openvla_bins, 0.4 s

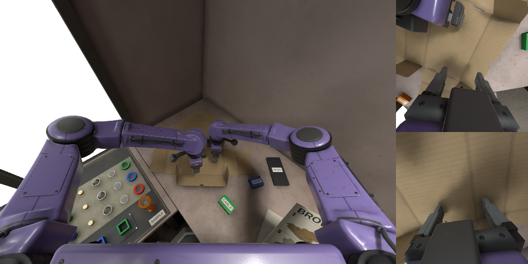R 91 116 825, 0 62 79, 3 -79 62, 93. L -15 147 694, -1 55 84, 18 82 -54, 68. Base. Head 0 52. Camera 736, 0 -62 -79

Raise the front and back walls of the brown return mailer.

128 128 128 128 128 128 255 135 170 136 143 142 151 213 128 128 128 128 128
